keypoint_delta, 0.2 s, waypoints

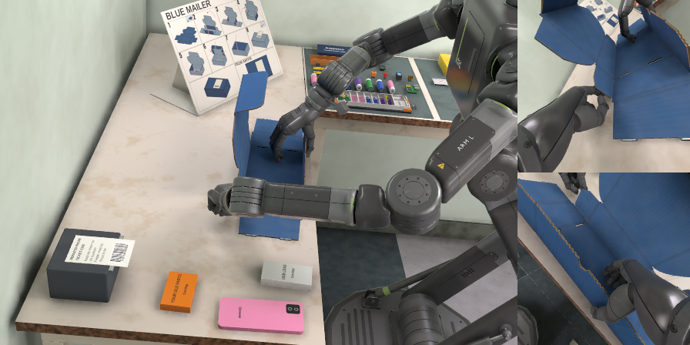R 168 855 1397, 8 100 2, -96 9 -27, 59, tips 16 12 124, 21 93 124, 4 79 125, -12 79 121, -27 81 109. L 15 870 1118, -6 98 20, 30 21 -93, 0, tips 33 -78 94, 29 -110 121, 6 -40 64, -10 -38 59, -22 -38 55. Base. Camera 1694, 5 55 83, 100 -9 0

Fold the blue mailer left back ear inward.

R500516500496495502527500511t500503500i500493501m500501500r500500500l500500500 L530497502500500501499500500t500500500i500500500m500500501r500500500l500501500 B500500500
